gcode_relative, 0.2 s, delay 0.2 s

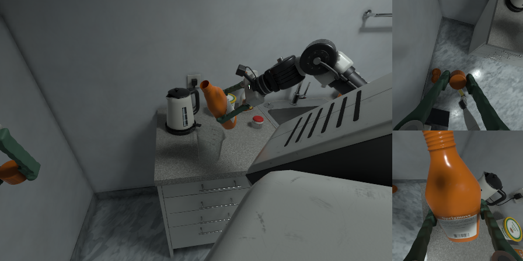R 439 -626 285, 75 12 -65, 51 -72 47, 98. L 536 -57 372, 25 -19 -95, -64 -77 -1, 37. Camera 138 -71 629, 49 -65 -59, -80 -60 0

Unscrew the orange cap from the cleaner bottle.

T1 G91 G1 X-3.9 Y-38.8 Z-24.9 A-2.6 B1.6 C-1.8 S84.0
T2 G91 G1 X0.0 Y0.0 Z0.0 A0.0 B0.0 C0.0 S24.0
